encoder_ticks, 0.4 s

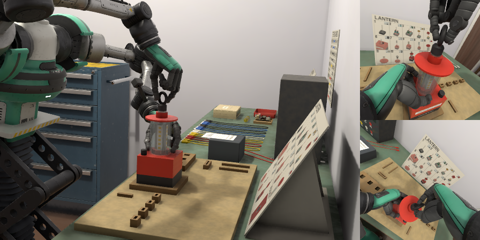R joints 128 37 -106 114 86 -73 72, 471 -47 264, -15 -1 -99, 98 10 -15, 6, tips 14 32 125, 15 62 125, 6 44 75, -10 40 66, -21 39 60. L joints 87 48 -106 122 8 -33 132, 468 -33 118, 4 -74 -67, -100 2 -9, 34, tips 24 -13 124, 16 -81 125, 6 -43 72, -10 -41 64, -21 -39 58. Torso joints 224. Base. Camera 800 -1215 438, -23 95 -19, 97 24 4
3505,2468,847,3342,3023,1213,2871,6,14,32,125,15,62,125,6,44,75,-10,40,66,-21,39,60,3042,2599,841,3432,2143,1669,3553,34,24,-13,124,16,-81,125,6,-43,72,-10,-41,64,-21,-39,58,224,0,0,2048

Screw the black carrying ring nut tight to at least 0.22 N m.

3538,2296,808,3220,3127,963,3474,5,17,33,124,15,61,125,6,44,75,-10,40,66,-21,39,59,3036,2595,839,3428,2136,1664,3552,34,15,-13,124,15,-80,125,6,-43,72,-10,-41,64,-21,-39,58,223,0,0,2048
